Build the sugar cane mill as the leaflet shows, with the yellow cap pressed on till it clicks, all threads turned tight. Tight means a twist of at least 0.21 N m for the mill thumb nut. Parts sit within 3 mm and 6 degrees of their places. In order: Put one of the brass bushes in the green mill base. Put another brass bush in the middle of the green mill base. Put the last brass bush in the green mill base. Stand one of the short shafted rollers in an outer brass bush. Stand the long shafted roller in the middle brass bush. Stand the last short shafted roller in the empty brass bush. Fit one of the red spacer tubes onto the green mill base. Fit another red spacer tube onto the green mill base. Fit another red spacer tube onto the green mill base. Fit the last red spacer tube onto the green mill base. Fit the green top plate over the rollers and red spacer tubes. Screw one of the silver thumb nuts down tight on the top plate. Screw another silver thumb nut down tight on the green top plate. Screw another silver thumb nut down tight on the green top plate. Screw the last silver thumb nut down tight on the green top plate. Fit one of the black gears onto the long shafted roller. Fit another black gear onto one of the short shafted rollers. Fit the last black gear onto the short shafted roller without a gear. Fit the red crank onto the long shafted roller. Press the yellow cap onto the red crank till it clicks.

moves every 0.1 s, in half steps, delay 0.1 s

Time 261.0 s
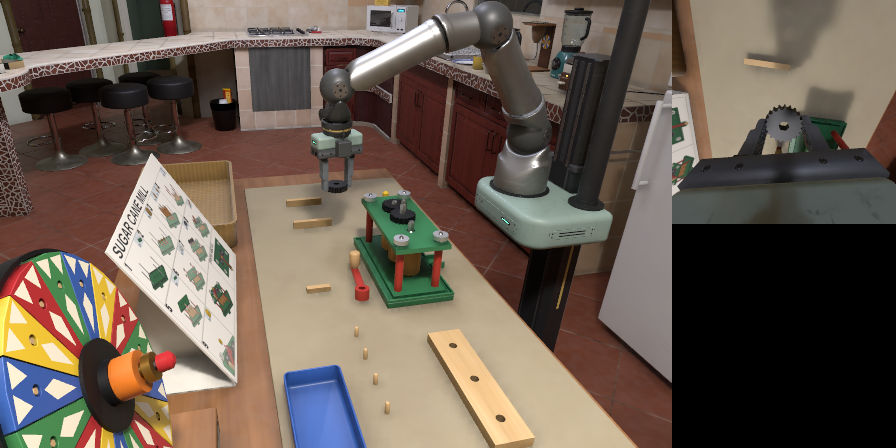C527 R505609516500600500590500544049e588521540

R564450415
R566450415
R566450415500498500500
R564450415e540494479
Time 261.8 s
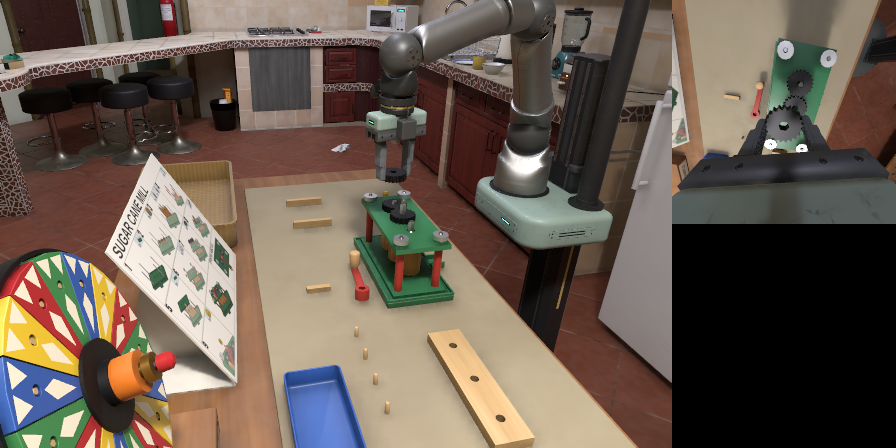C527 R534588479500600500588500548049e606517533

R542514446500498500500
R522550469
R510574487
R504572498
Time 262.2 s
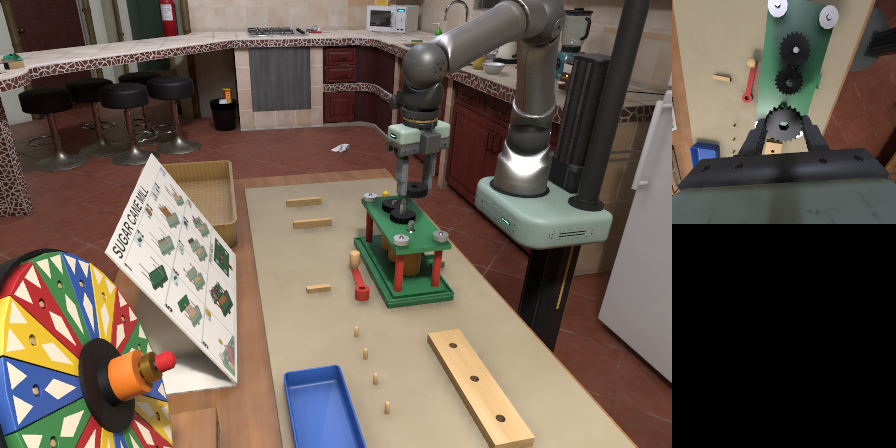C527 R540597471500600500588500548049e607520528

R500556500500498500500
R498530502
hold
hold
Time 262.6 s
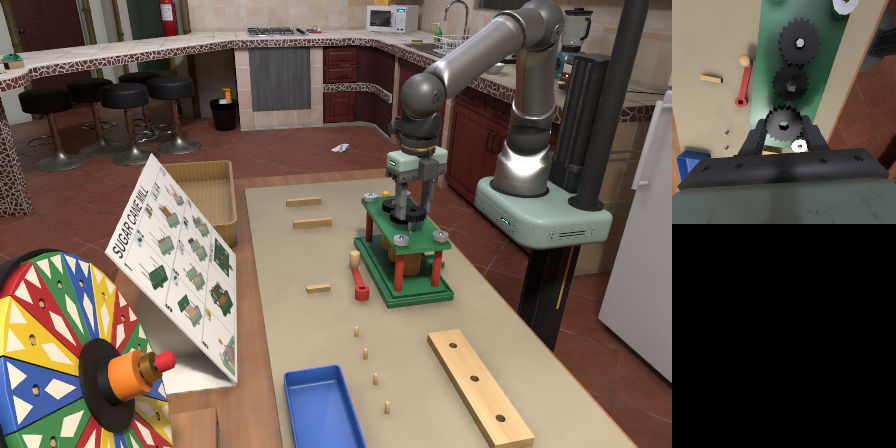C527 R540605471500600500587500549049e606521527

hold
hold
R500506498
R500516496
R500518498
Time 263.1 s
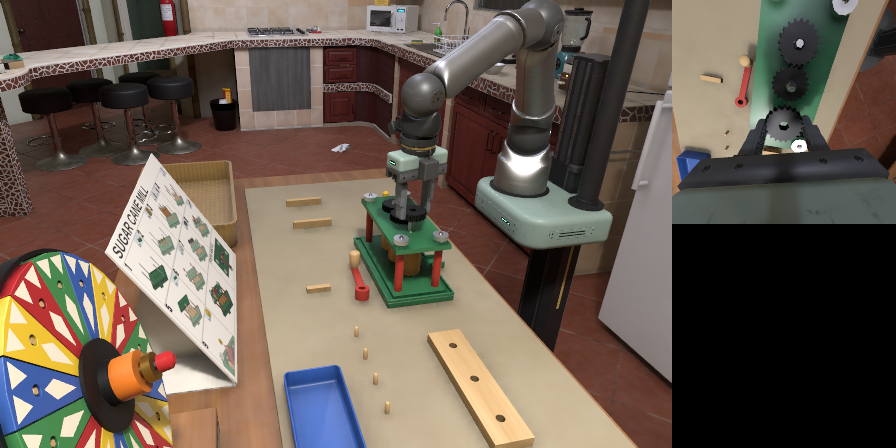C527 R540606471500600500587500549049e606522526

R500514498
R500514498
R500516500
R500516502
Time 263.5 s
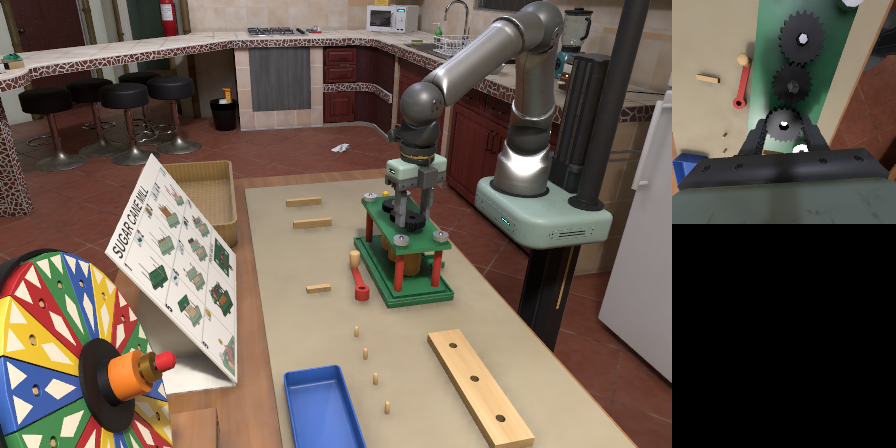C527 R540610470500600500587500549049e605523525

R500516500
R500512500
hold
hold
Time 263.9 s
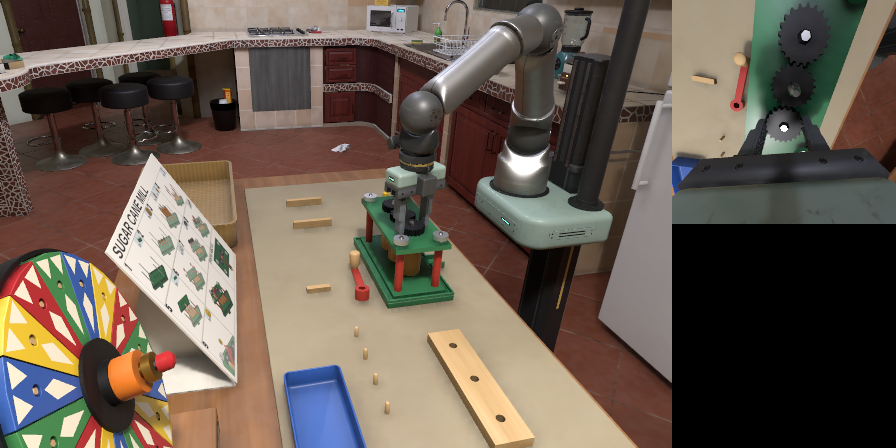C527 R540613470500600500587500549049e605523525

R500500500500500500513
hold
hold
hold
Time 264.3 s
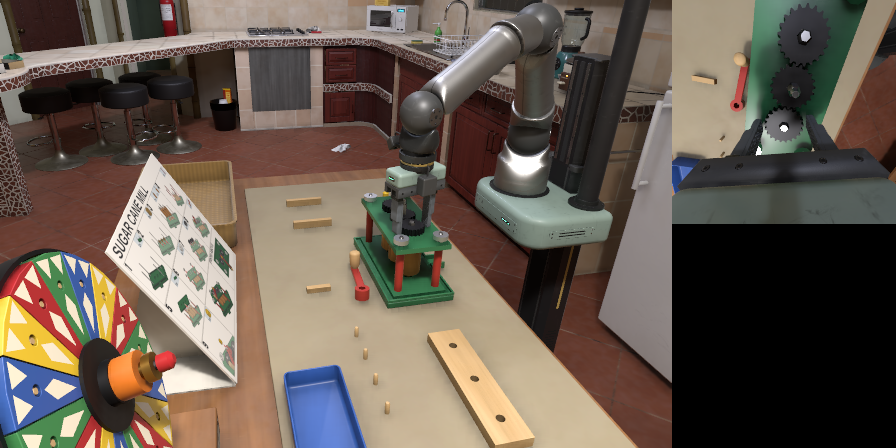C527 R540613471500600500587500549062e605523525

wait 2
R500476500498490498500
R502446500498478498500
R502416500496464497500
R502398498493452493500
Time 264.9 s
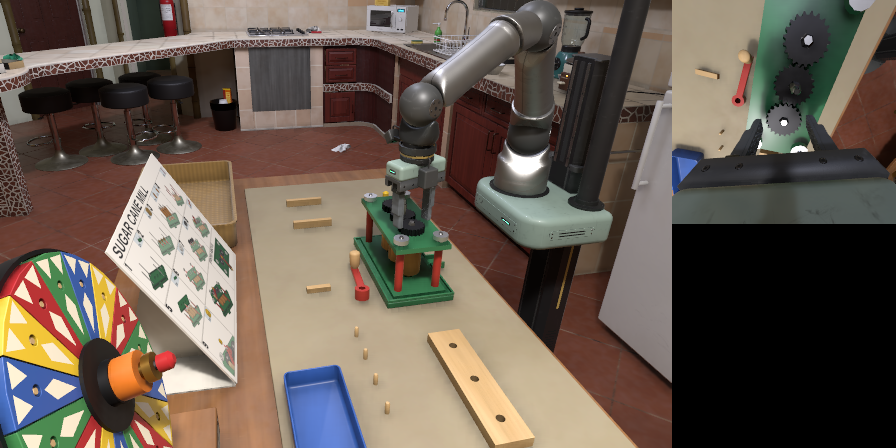C527 R540605470501600499581500559062e605520529

R498390500493444491500
R498392502493438491500
R489418507495432489500
R478448517494426487496
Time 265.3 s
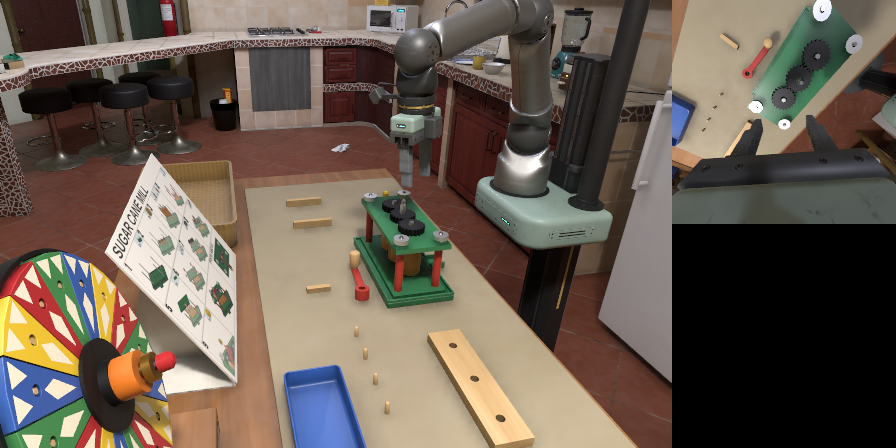C527 R540581471509600495547500588062e600519534

R463488527496420484500
R452516538500412484496
R441544544502408482500
R435560546504408481497
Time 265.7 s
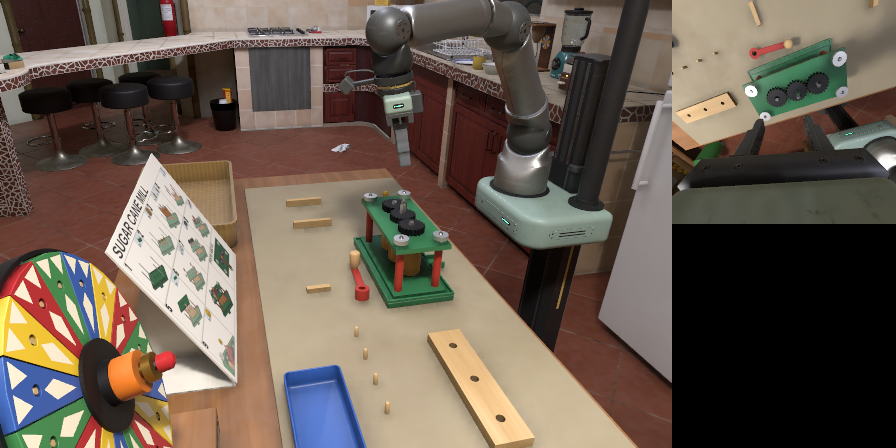C527 R531580477521598504485499599056e586528533

R432566551508408485500
R432566551510408487500
R433568549513410488500
R437566544513416490497
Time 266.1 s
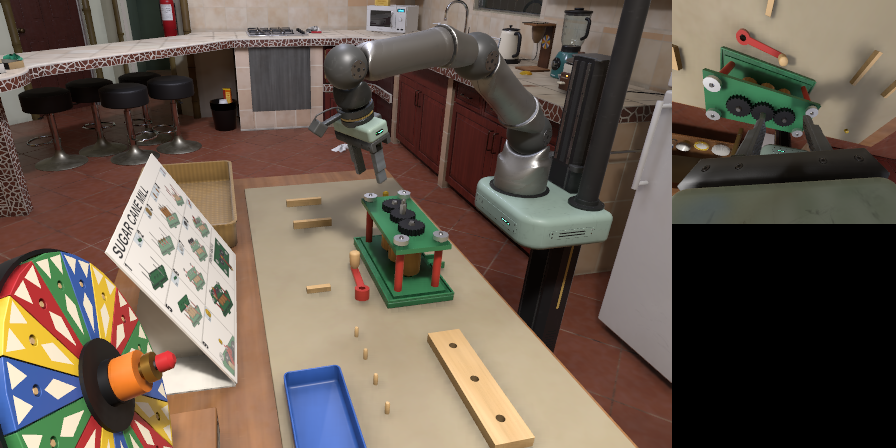C527 R516594489523594526425500566053e573543529

R454554532511434495500e492530483
R470540520508454497500e502512486
R487522510504476500500
hold
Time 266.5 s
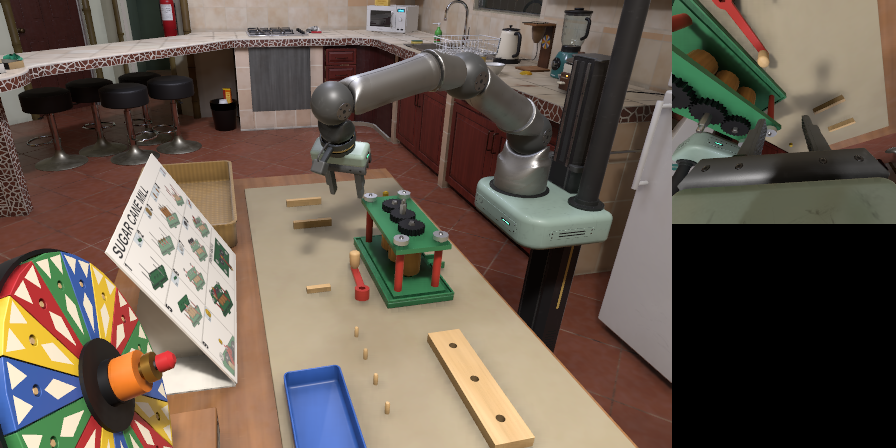C527 R507605495512591540404500528050e571547526

hold
R500500498500500500500
hold
R500500500
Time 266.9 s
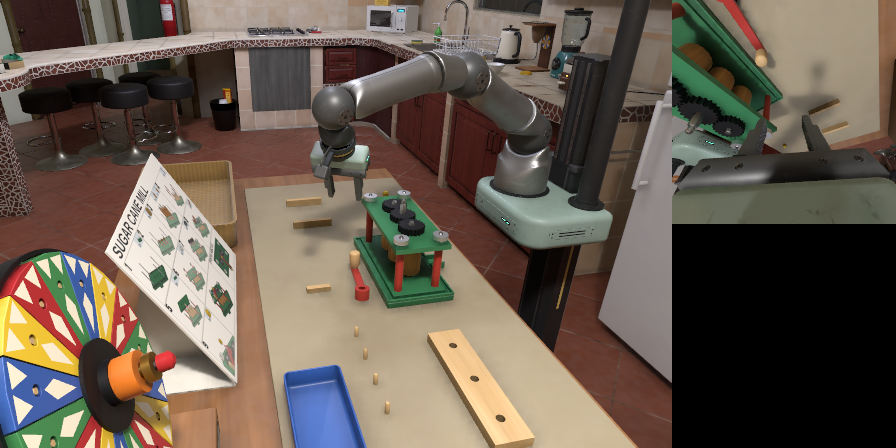C527 R506606495511591541404500527050e571548526

B500501500
B501509500
B501523500
B499538500
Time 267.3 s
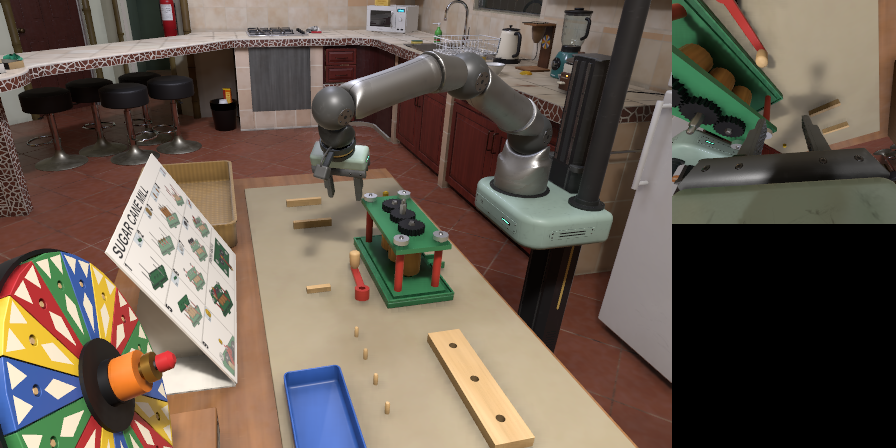C527 R507605493511591541404500527050e572547522

B500549500
B501555500
B500555500
B500550500
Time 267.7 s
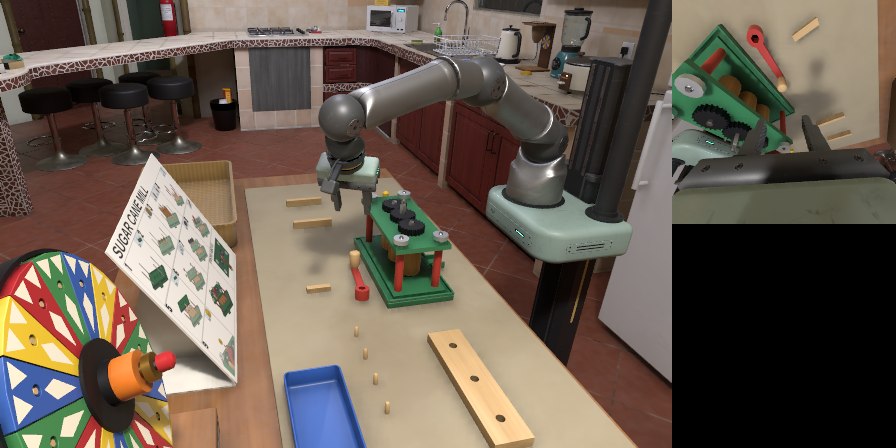C527 R512606471511591541404500527050e577548499

B500539499
B500525499
B500510500
hold
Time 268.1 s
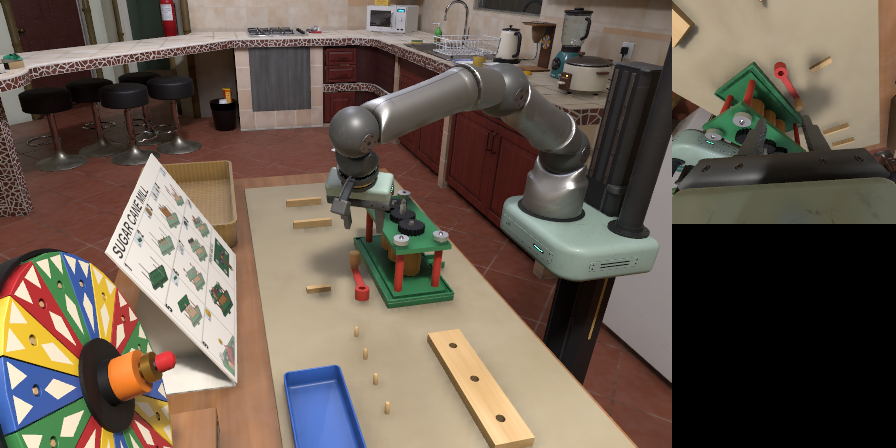C527 R515606456511591541404500527050e580548487

hold
hold
hold
hold
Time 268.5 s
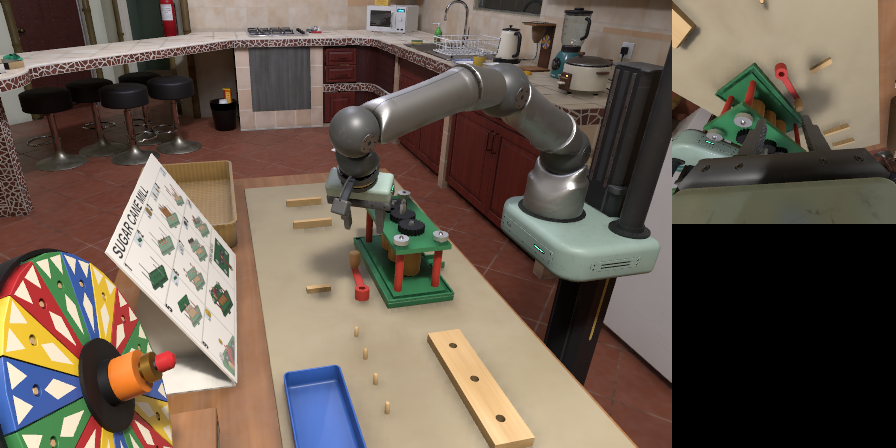C527 R515606457511591541404500527050e580548488

R500522500
R500546502
R500568502
R500576502
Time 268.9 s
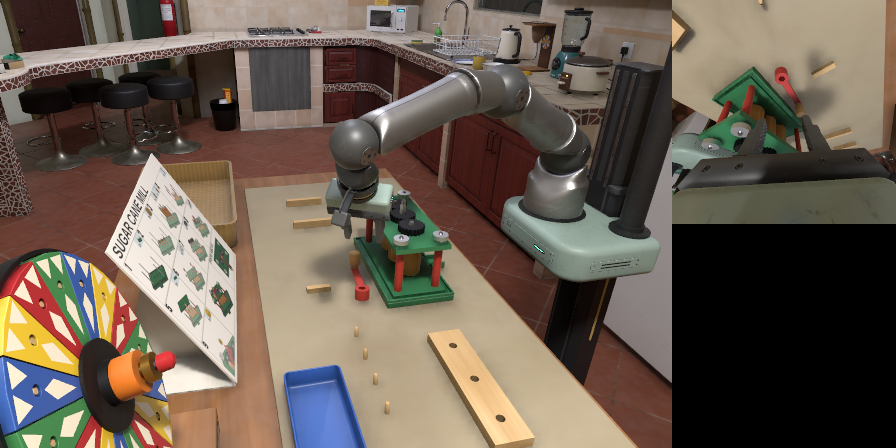C527 R515615457511591541404500527050e580549487

R500568500
R500548500
R500524500
hold
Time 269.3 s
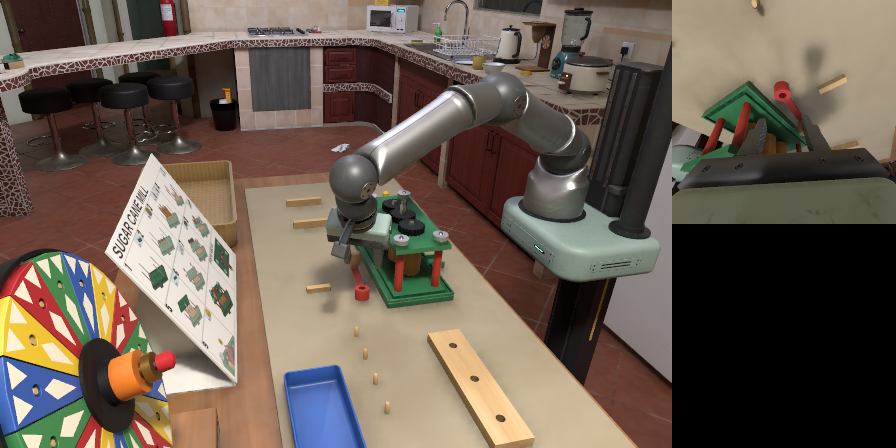C527 R515626457511591541404500527050e579552486

R500500500
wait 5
R498500502
hold
hold
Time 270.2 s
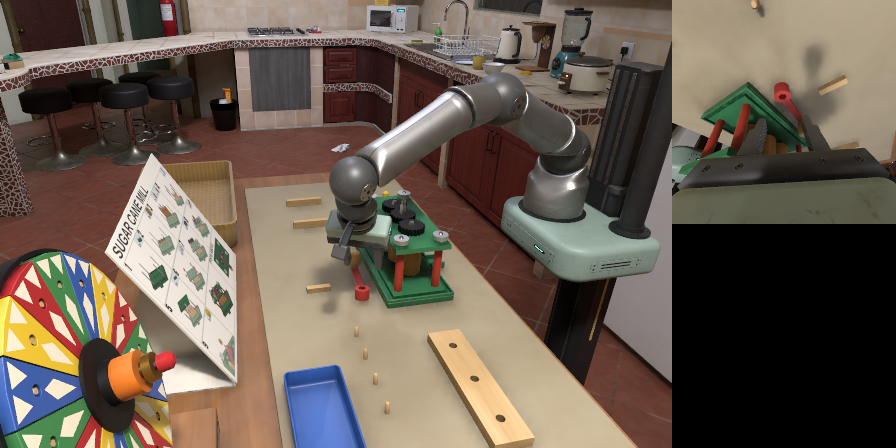C527 R515626457511591541404500527050e579551486

hold
R500516500504492498496
R500534500509486495493
R500554500511484493500
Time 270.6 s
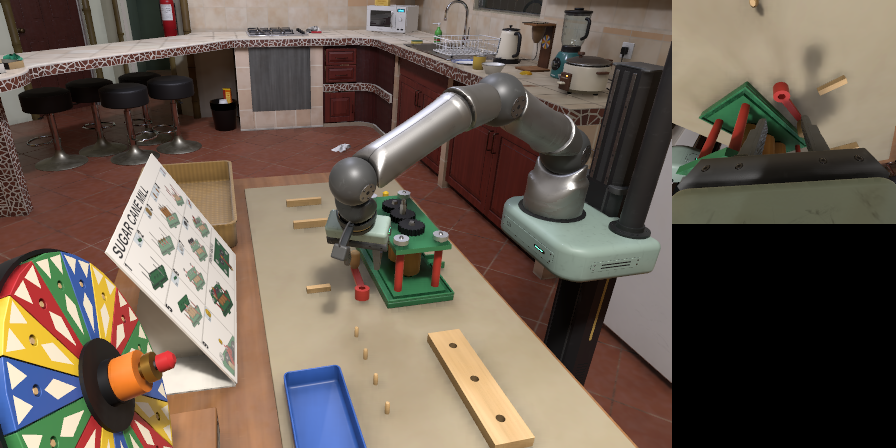C527 R515628458511590543403501523043e578554485

R500564500511482495500
R500558500508488497500
R502540500502496500492
R500522500
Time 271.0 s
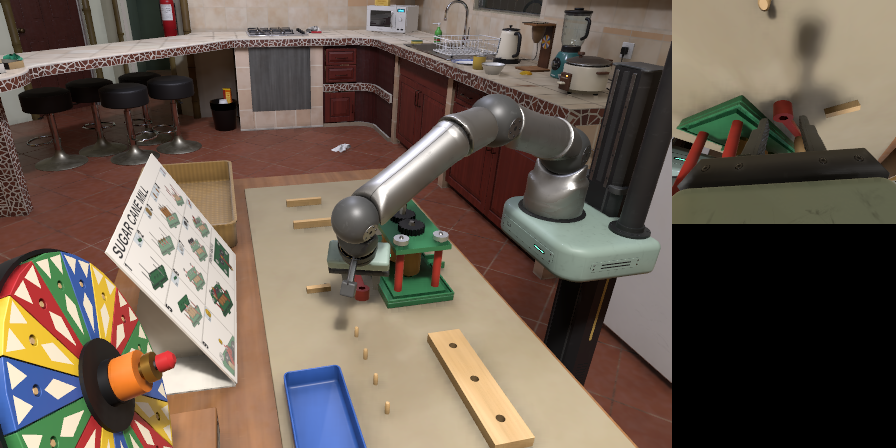C527 R515640458509586550401503514035e577562482

R500510500
hold
R500500500
R500500500500500500465
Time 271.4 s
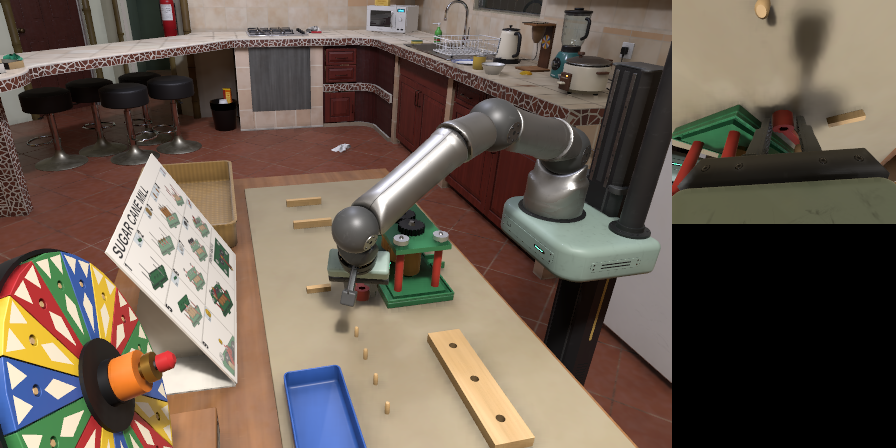C527 R515642458509586550401503513035e577563482

R500500500
hold
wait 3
R500474500
R500444500
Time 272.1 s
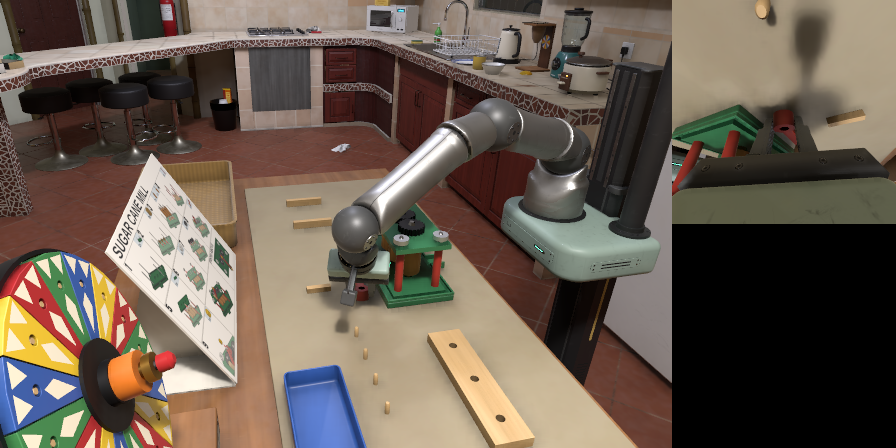C527 R515642458509586550401503513029e577562482

R500412500
R502394502502504500500
R509386511502518500500
R521388524504534500500
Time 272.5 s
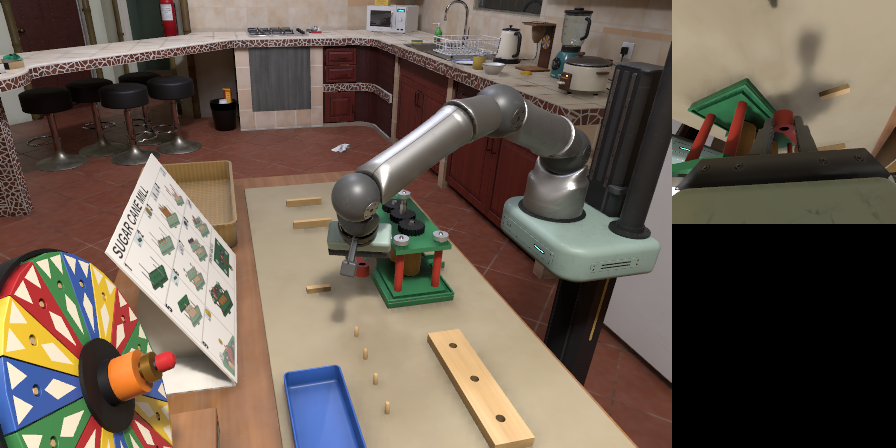C527 R516622458511586549401503517029e579553485

R533394538506554499500
R543400551506572497500
R550410558508586497500
R554416562507596495500
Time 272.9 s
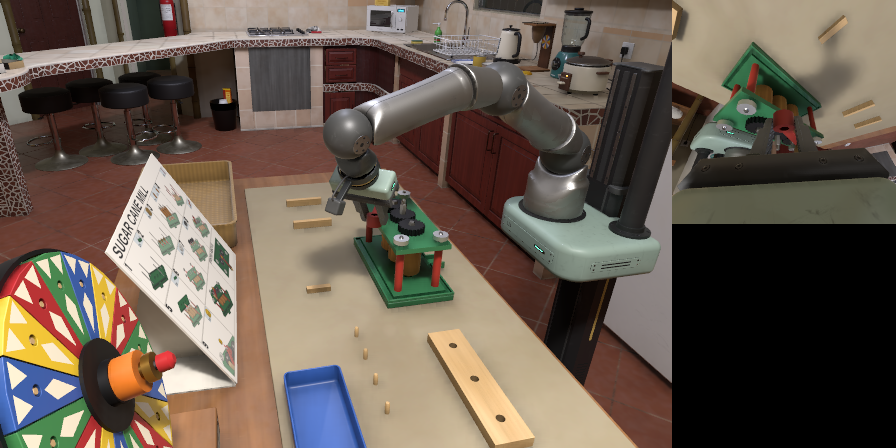C527 R523599467532585542419502558029e580542494

R554422560507598493500
R550430558507594493500
R542456547505580493500
R533486536503564494500
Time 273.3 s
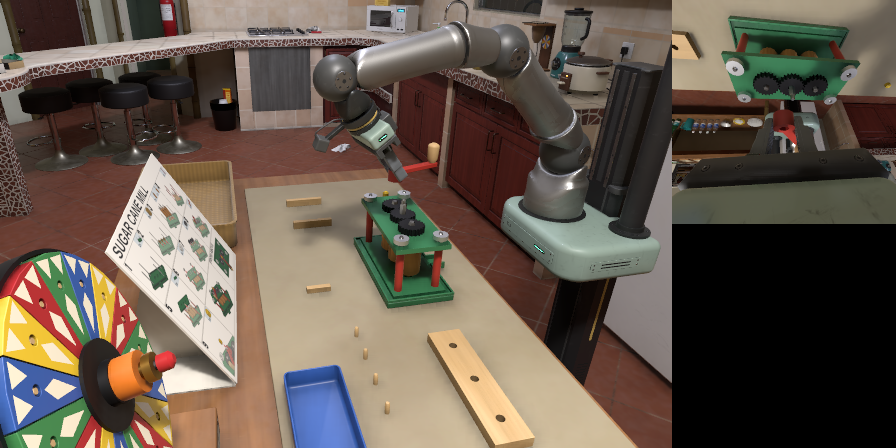C527 R535583479556582513477500597029e585526508

R517530522501540494500
R507562511500518498500
R502568502
R502552502
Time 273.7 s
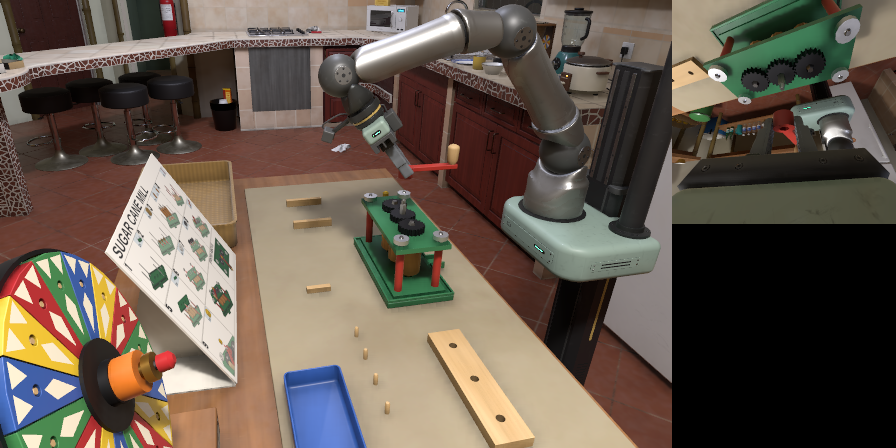C527 R538591484560580498502500600029e587524511

R500530500
hold
hold
hold
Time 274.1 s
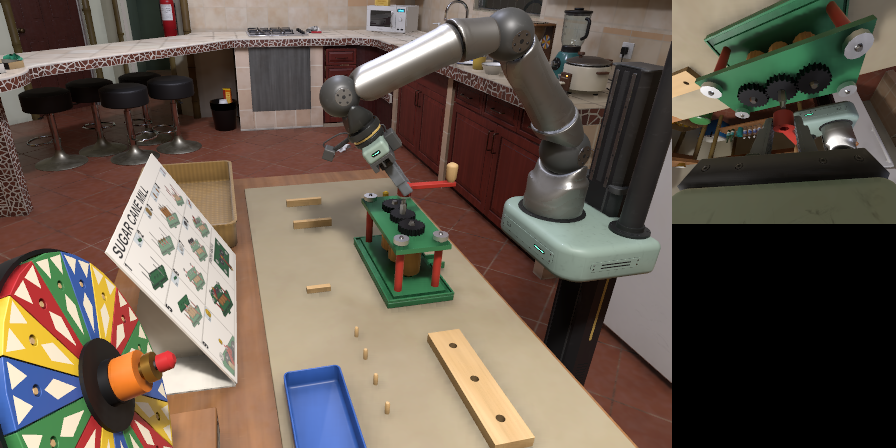C527 R538597484560580499502500600029e586525510

R500498500500500498500
hold
hold
R500508500
R500516498
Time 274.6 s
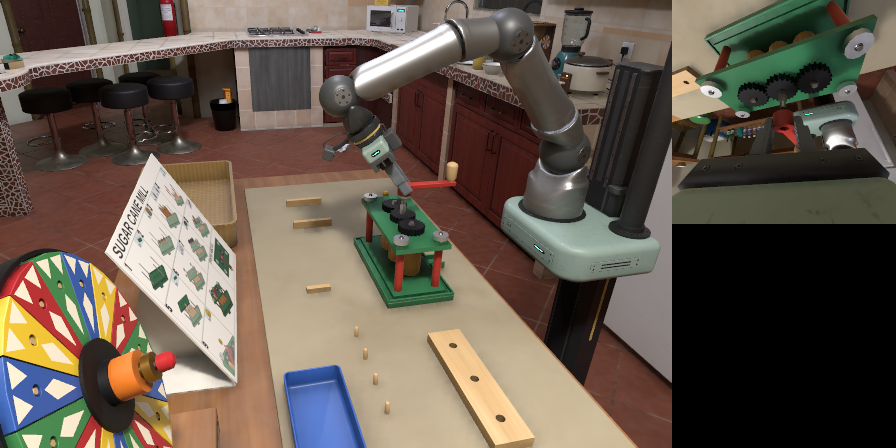C527 R538597484560580499502500600029e586525510

R500520498
R500520498
R500520500
R500518500
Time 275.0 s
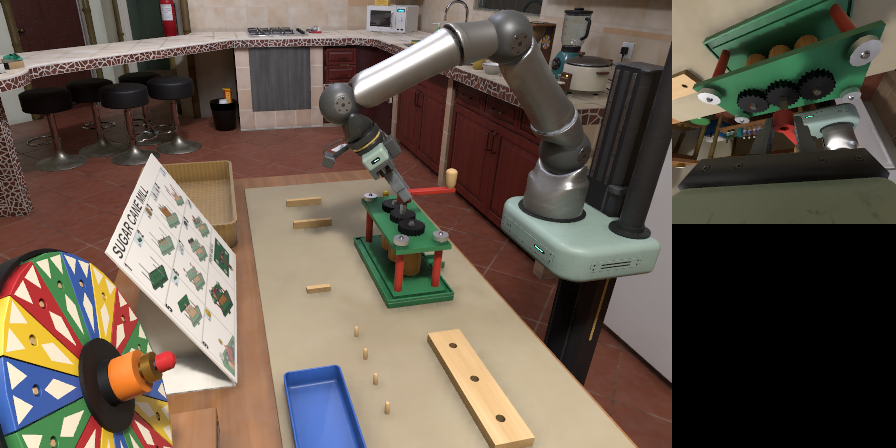C527 R538601483560580499502500600029e585526509

hold
R500502500
hold
hold
R500508500
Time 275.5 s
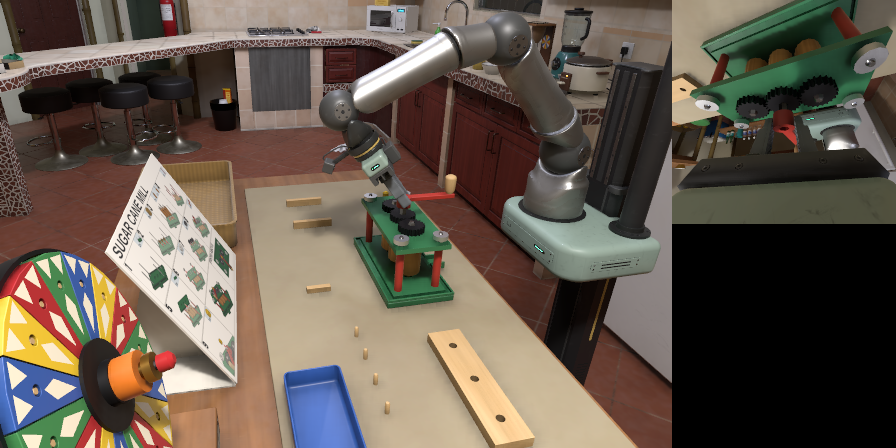C527 R538603483560580499502500600029e584527509

R500518500
R500520500
R500518500
hold
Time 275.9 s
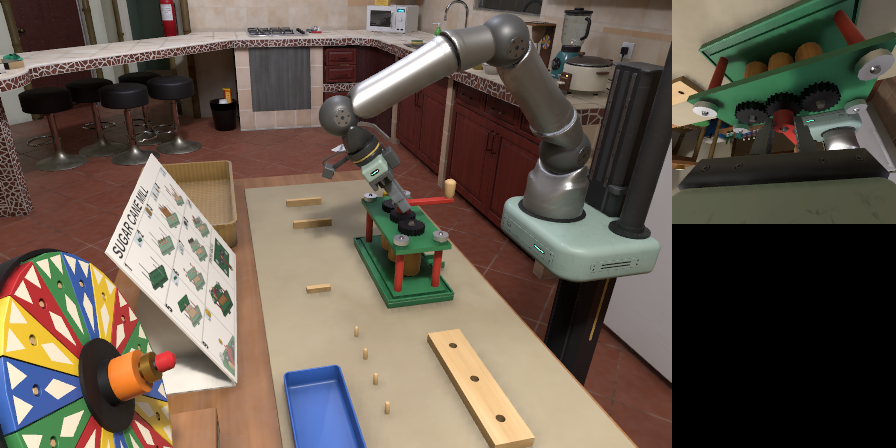C527 R538607483560580499502500600029e583528509

R500502500
hold
hold
R500502500500500500513
hold
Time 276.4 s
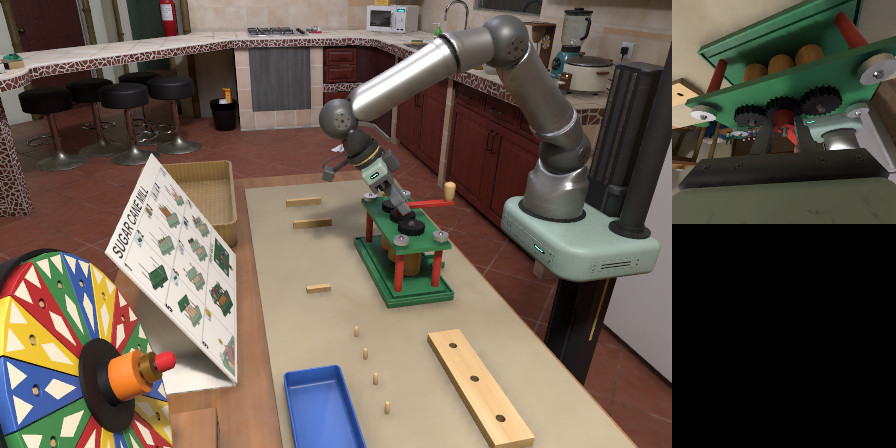C527 R538608483560580499502500600029e583528509

hold
hold
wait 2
R500474500500502502500
R500448502500502504500
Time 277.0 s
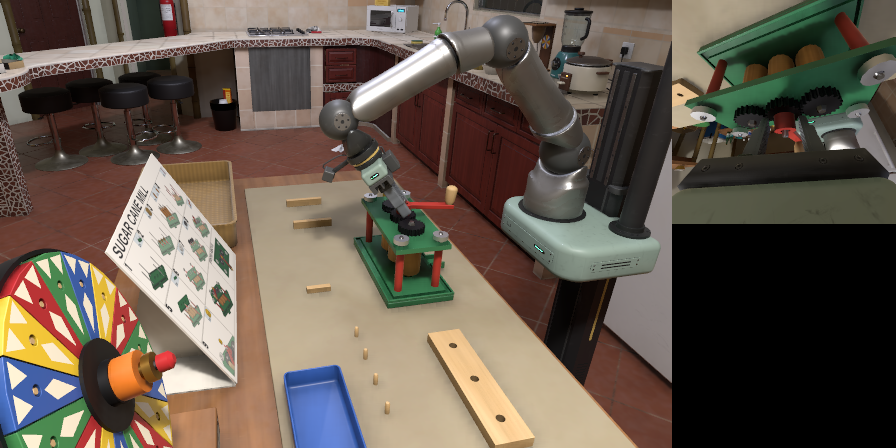C527 R538607483560580499502500600042e584527509

R499440510501504508500
R497450525501506510500
R499476557500506514500
R501504587500508516500
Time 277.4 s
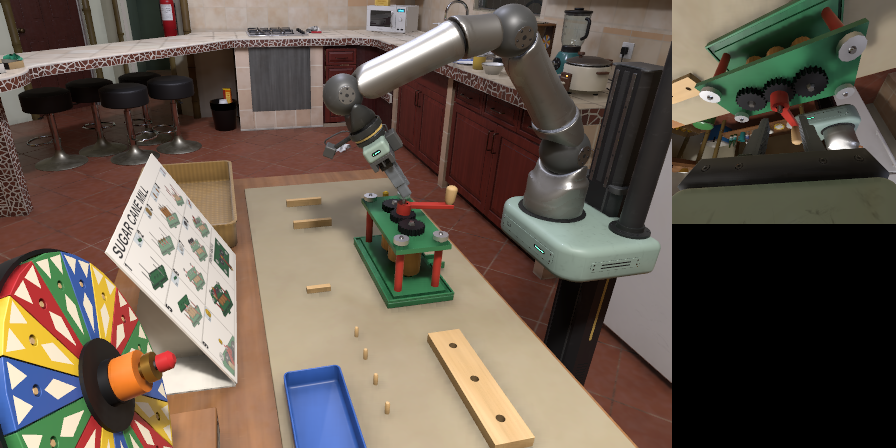C527 R538596487555584497506500600042e590520514

R501524605502510518500
R499536609502510518500
R500540611502510518500
R498540611502510518500
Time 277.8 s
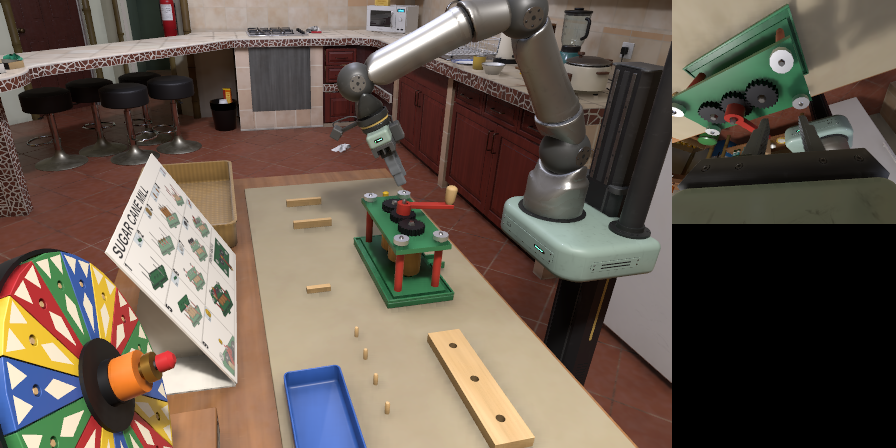C527 R538602510543590494513500599042e596513523

R500540613504510520500e518484528
R500540613504510520497
R500538611504508518500
R498540615504508518500
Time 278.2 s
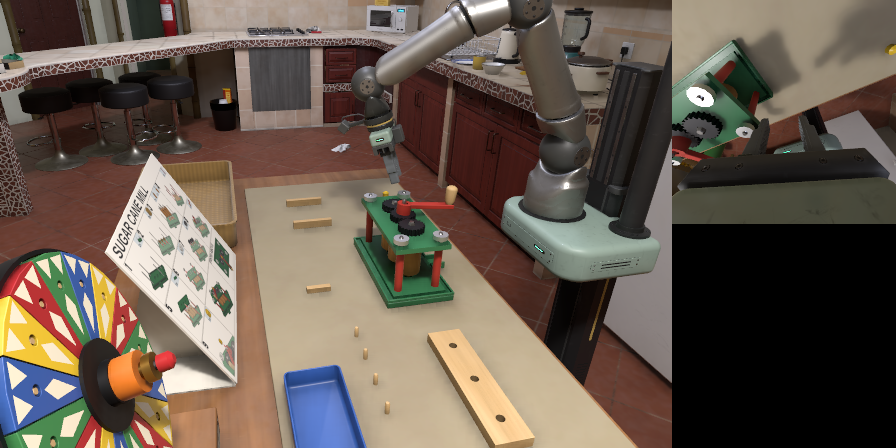C527 R538611535529595493521501598039e599510530

R498540613506510517500
R500538613506510517500
R500540613506510517500
R500540613506510517500
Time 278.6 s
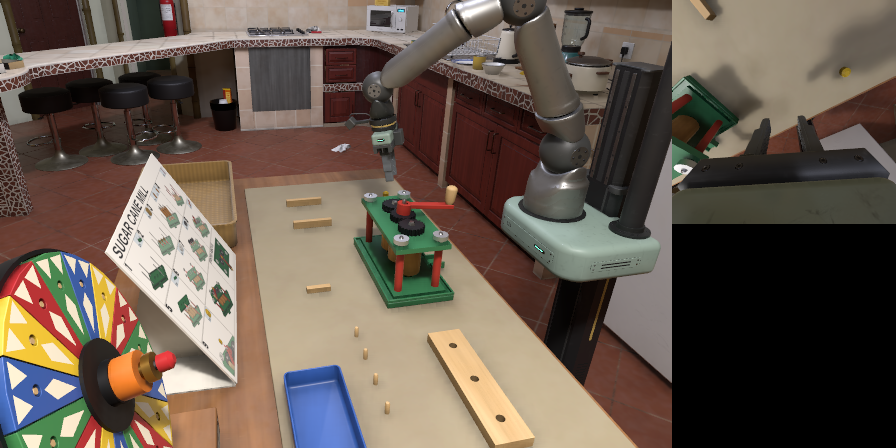C527 R538620560516599495528500596039e597510538

R499542609506510517500
R500544601506508517500
R499542575506506513500
R499536544503506510500
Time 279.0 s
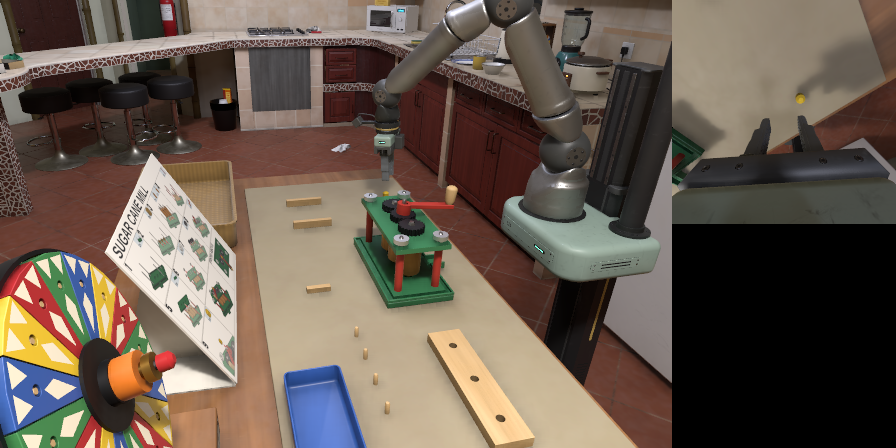C527 R538629583503600499534500594039e593513545

R498522518
R499506506502500502500
hold
hold
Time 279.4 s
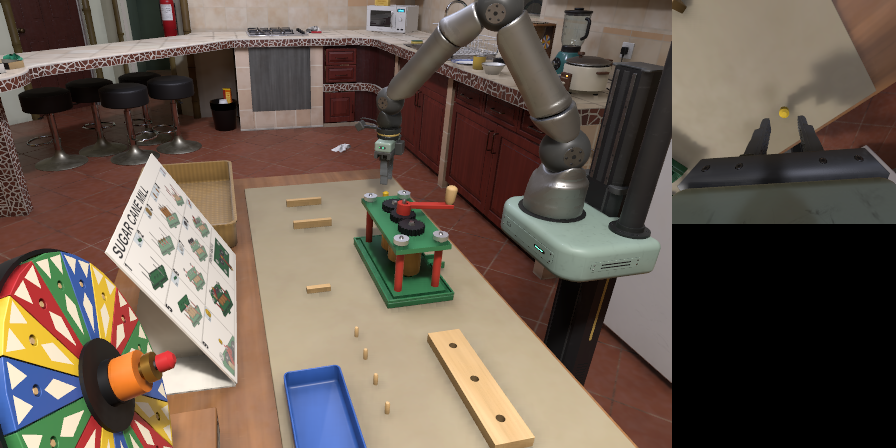C527 R538633587500600500536500593039e591514547

hold
R502522500
R502544500
R500552500
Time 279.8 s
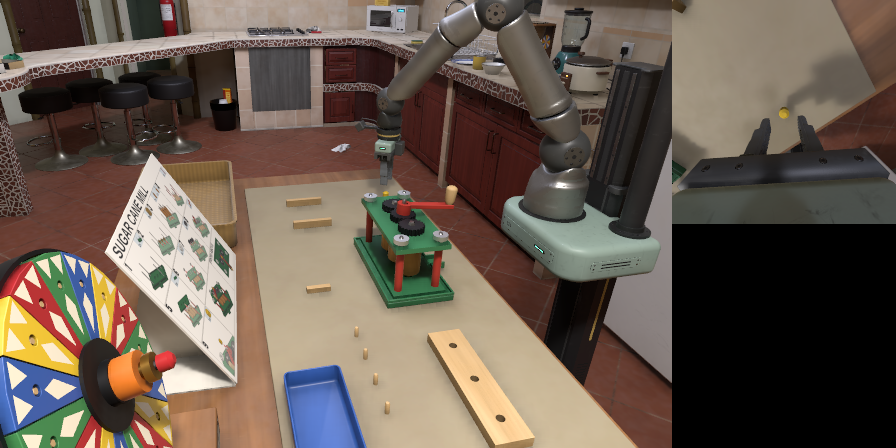C527 R538636587500600500536500593039e589516547

R500544498500500500484
R500526500
R500510500
R500502500
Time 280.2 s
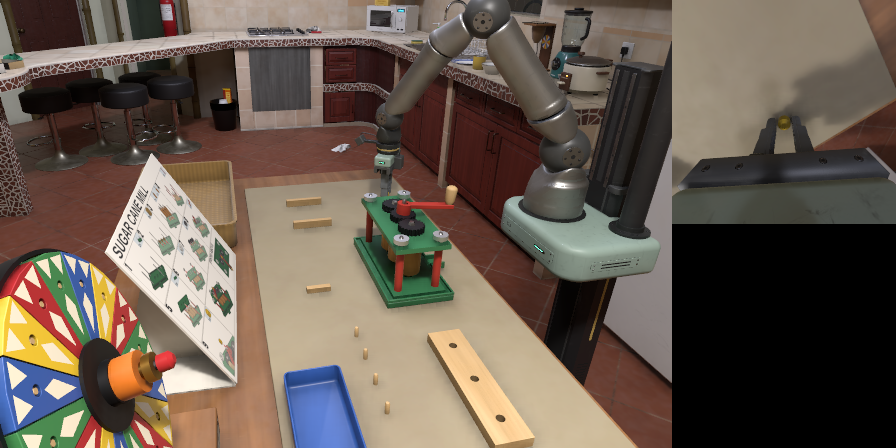C527 R538644587500600500536500593023e585518549

hold
R500500500500500500477
hold
hold
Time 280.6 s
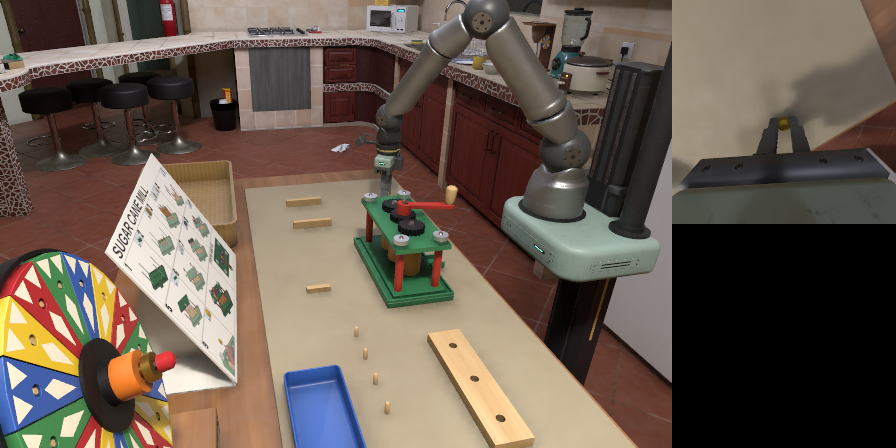C527 R538644587500600500536500593016e585518549

hold
R500482488
R500464470
R501454439
R500450415e546470448
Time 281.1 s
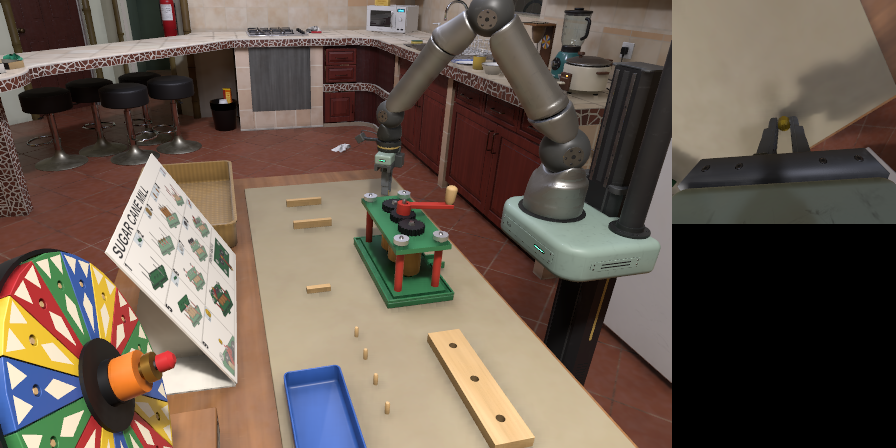C527 R538639582500600500536500593016e590514544

R498446402
R499446397
R499446397
R499444397
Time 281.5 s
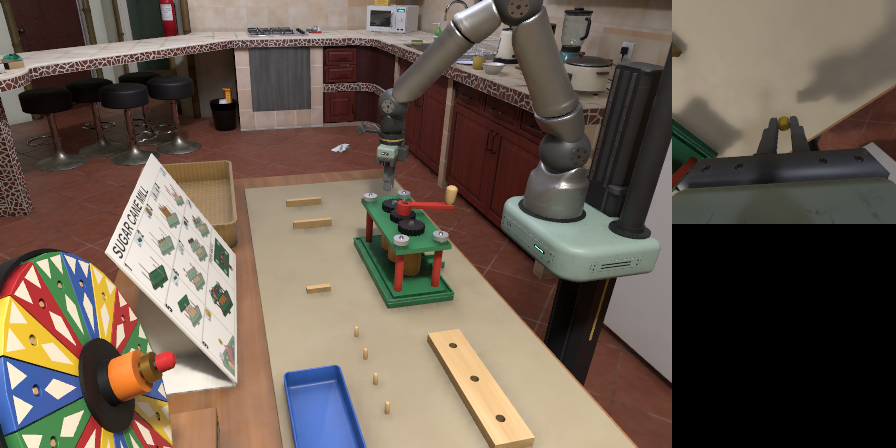C527 R538626558500600500536500593016e602508534

R497446396
R499446395
R499446395
R499446397
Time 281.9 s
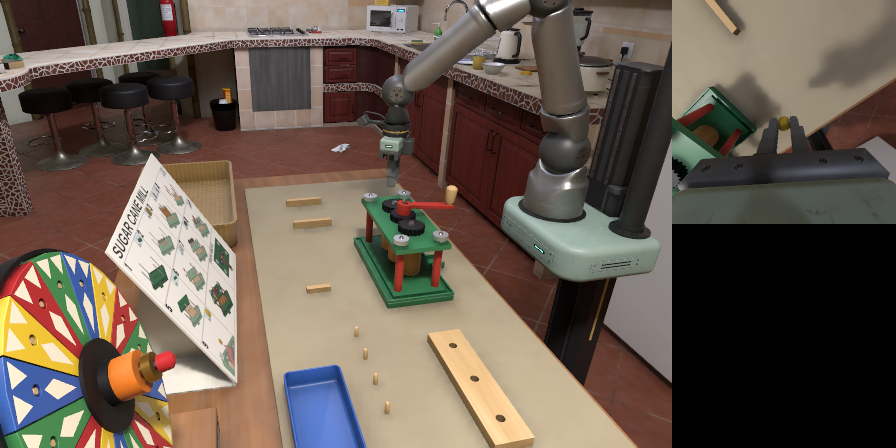C527 R538615538500600500536500593016e612505530

R499446397
R499446397
R499446395
R497446396
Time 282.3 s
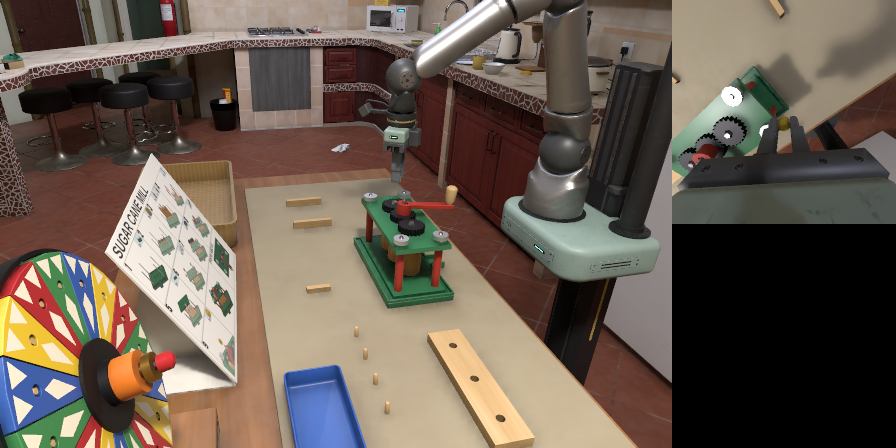C527 R537603515500600500536500593016e617504527

R497448398
R500450399
R499458409
R499472426
